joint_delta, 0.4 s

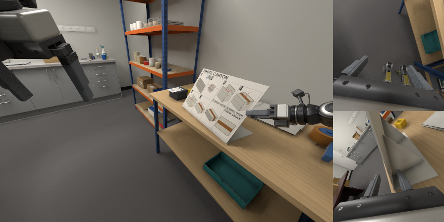R joints 67 77 -69 85 133 -38 -23, 566 -371 153, 70 56 -44, 34 -80 -48, 45. L joints 134 53 -86 113 118 -108 65, 344 209 340, 25 1 -97, -1 -100 -1, 110. Torso joints 347. Base. Camera 130 -1 425, 86 -1 -50, -1 -100 0

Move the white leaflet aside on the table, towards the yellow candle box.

R501439492464467521516500 B500500500
